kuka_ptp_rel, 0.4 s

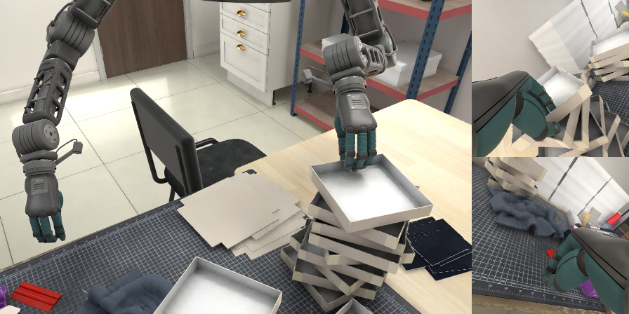R joints 21 40 -35 71 64 -28 -23, 608 -322 58, 17 7 -98, 90 39 19, 0, tips 14 39 124, 21 48 125, 4 49 125, -12 51 122. L joints -7 28 -9 127 -2 -69 38, 495 284 235, 25 5 -97, -94 -21 -26, 18, tips 15 -30 124, 21 -64 126, 4 -62 125, -12 -61 121. Torso joints 463. Base. Camera 1172 143 714, -81 -10 -58, -13 99 0

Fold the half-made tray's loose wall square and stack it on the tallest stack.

R: GRIP(0.5)
L: PTP_REL {A1 0.17, A2 0.06, A3 0.09, A4 0.25, A5 0.20, A6 -0.38, A7 -0.11}
L: GRIP(17.4)
